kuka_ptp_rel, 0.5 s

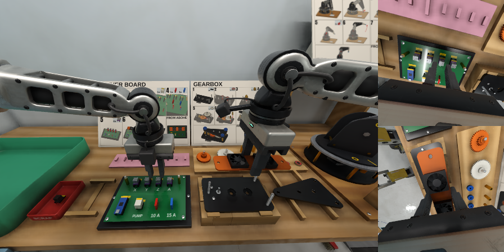R joints 111 48 -90 119 -70 97 -17, 353 -162 141, 0 0 -100, 100 -1 0, 45. L joints 118 29 -111 111 -69 75 74, 384 84 75, 0 0 -100, -1 -100 0, 21. Torso joints 237. Base. Camera 131 -3 376, 87 -3 -50, -3 -100 0

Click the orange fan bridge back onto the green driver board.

R: PTP_REL {A1 -0.79, A2 -17.43, A3 -0.76, A4 -8.60, A5 -0.44, A6 -3.90, A7 8.02}
R: GRIP(35.2)
L: PTP_REL {A1 7.21, A2 14.97, A3 1.75, A4 3.00, A5 3.92, A6 10.11, A7 -9.80}
SET_torso({t1 1.4})
